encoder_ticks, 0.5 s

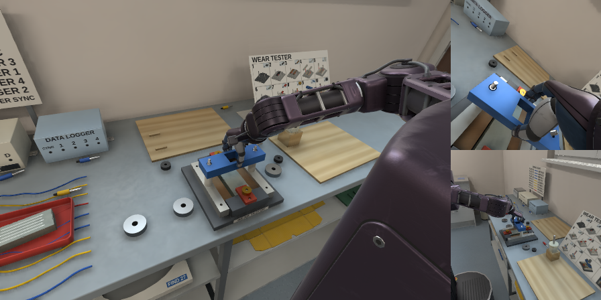R joints 81 44 -103 117 37 -70 88, 496 -106 115, 0 1 -100, 100 0 0, 48, tips 11 10 104, 20 70 105, 4 70 105, -9 36 47, -18 35 43. Torso joints 715. Base. Camera 82 154 514, 69 -39 -61, -44 -90 7
2970,2547,881,3380,2469,1248,3044,48,11,10,104,20,70,105,4,70,105,-9,36,47,-18,35,43,715,0,0,2048

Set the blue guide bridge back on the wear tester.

2970,2547,882,3381,2472,1245,3045,55,11,5,104,20,75,105,5,74,105,-9,36,47,-18,35,43,716,0,0,2048
